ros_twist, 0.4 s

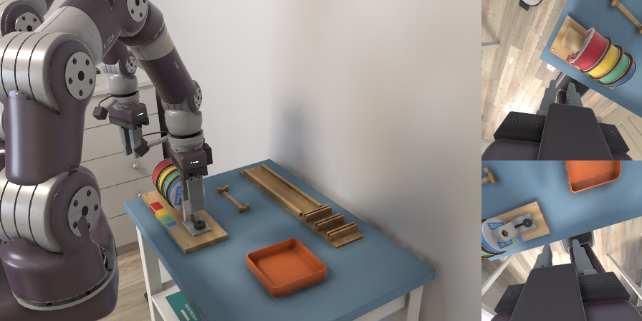R 350 68 168, 1 0 -100, -13 -99 0, 42. L 318 358 178, 0 0 -100, 36 -93 0, 23. Base. Camera 30 -762 681, 42 80 -44, 87 -49 -5

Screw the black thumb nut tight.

finished: true
